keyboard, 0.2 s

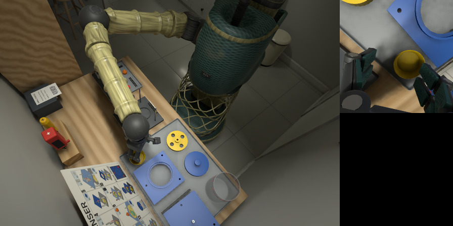R -58 814 253, 0 100 1, -39 0 -92, 82. Camera 879, 8 88 47, 100 -9 0

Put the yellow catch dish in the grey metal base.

> a7 f4 s8
